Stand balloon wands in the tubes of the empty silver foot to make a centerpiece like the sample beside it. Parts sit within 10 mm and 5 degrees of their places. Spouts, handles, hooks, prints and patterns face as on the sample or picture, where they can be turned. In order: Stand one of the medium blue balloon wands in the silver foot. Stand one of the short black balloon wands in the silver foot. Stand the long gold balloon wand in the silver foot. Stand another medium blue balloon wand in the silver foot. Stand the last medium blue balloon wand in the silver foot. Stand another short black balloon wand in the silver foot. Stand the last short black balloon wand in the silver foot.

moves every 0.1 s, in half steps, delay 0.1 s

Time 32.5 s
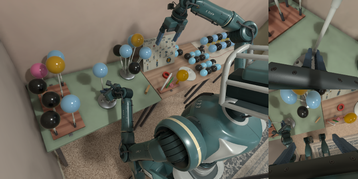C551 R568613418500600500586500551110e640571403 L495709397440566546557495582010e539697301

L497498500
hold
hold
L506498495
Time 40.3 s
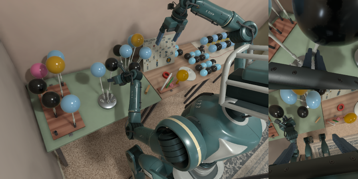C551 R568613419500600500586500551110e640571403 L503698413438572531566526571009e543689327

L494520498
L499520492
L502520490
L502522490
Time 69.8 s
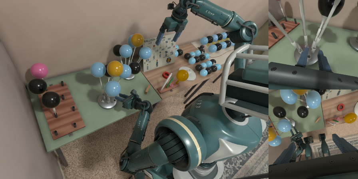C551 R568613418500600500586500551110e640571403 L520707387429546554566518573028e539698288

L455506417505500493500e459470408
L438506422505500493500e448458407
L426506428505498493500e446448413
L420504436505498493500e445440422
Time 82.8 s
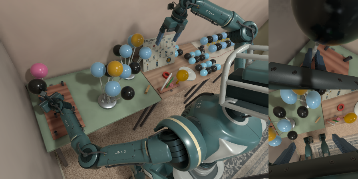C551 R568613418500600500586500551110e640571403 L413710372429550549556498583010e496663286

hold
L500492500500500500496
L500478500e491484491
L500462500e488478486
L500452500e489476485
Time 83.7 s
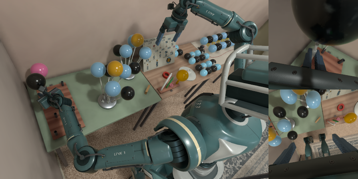C551 R568613418500600500586500551110e640571403 L414699372429550550557498582009e493657282

L578496494507514493500
L593496492509518491500
L599498491510520490500
L602500491512520489500
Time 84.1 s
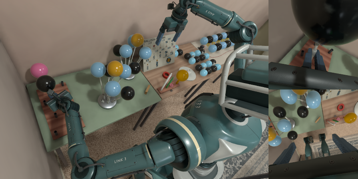C551 R568613418500600500586500551110e640571403 L433697370439550561565489575009e494652266

L603500492512520489500
L603498492510520490500
L602498491510520490500
L602500491511518488500
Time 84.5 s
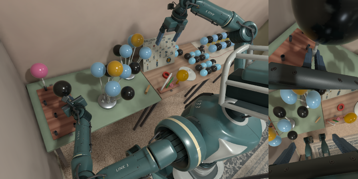C551 R568613418500600500586500551110e640571403 L455696368453549573574478563009e496646256

L605500490511518488500
L603500489511520491500
L600500490511518491500
L595502491510514490500e521510473
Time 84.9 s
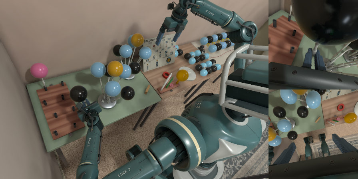C551 R568613418500600500586500551110e640571403 L475696366466546582579468552009e498644250

L579502492509512491500
L559500495506510495500
L538500498503506495500
L516500499
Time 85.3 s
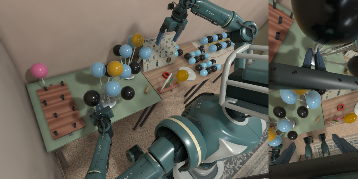C551 R568613418500600500586500551110e640571403 L493696364476543587582460542009e503647245

hold
hold
L489500519502500501500
L480500539503498502500
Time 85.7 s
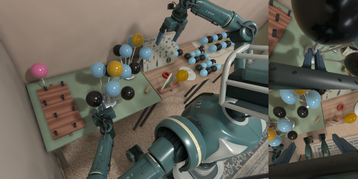C551 R568613418500600500586500551110e640571403 L495697364477542588581459541009e503648246

L472500551503498502500
L472502554503498502500
L476502549503500502500
L482502539
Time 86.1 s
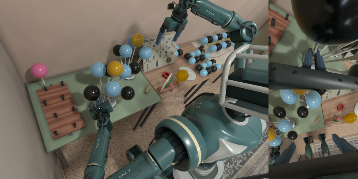C551 R568613418500600500586500551110e640571403 L489697376476539589582459541009e500655255

L490510528
L499518519500498500500
L505520511
L505518506
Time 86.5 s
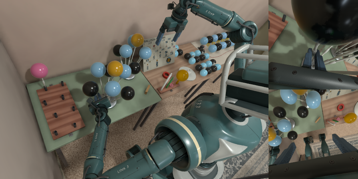C551 R568613418500600500586500551110e640571403 L488699381476539589582459540009e500659259

L507520505
L508522506
L510526507
L511528508
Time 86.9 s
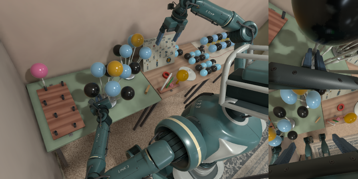C551 R568613418500600500586500551110e640571403 L489703383475539589582459541009e503664260

L510526507
L507520505
L505510503
hold
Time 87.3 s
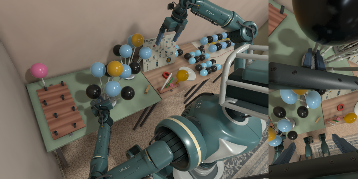C551 R568613418500600500586500551110e640571403 L491709384475539589582459541009e506669262

hold
L502502501500500500520
hold
hold
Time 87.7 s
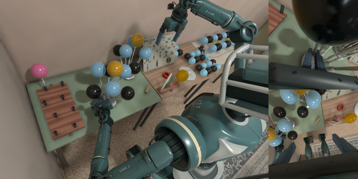C551 R568613418500600500586500551110e640571403 L492709384475539589582460541013e506669262

L498498499
hold
hold
L501500491
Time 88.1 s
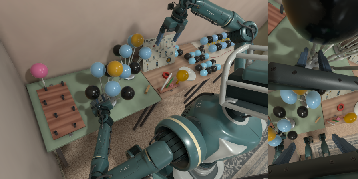C551 R568613418500600500586500551110e640571403 L492709384475539589582459541029e506669262

L507496476
L513492458e506480460
L516490443e511472446
L519488431
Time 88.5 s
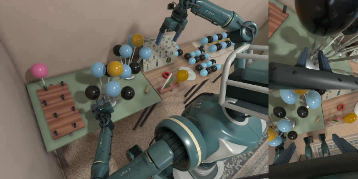C551 R568613418500600500586500551110e640571403 L493708377475539589582460541029e507667257

L522486420
L519488428
L515490444
L510494465
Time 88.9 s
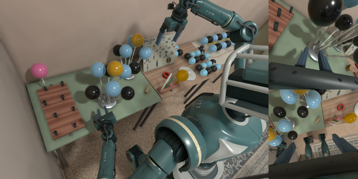C551 R568613418500600500586500551110e640571403 L498706361475539589582460541029e513660242

L503498485
hold
hold
hold
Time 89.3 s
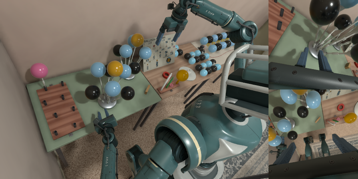C551 R568613418500600500586500551110e640571403 L498705357475539589582460541029e516658238

hold
hold
hold
hold
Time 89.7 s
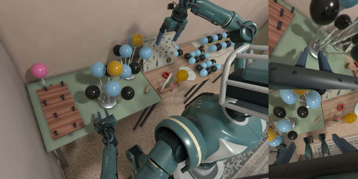C551 R568613418500600500586500551110e640571403 L498705357475539589582460541029e516658238

hold
hold
hold
hold
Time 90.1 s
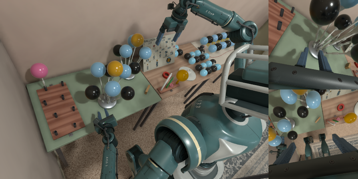C551 R568613418500600500586500551110e640571403 L498705357475539589582460541029e516658238

done
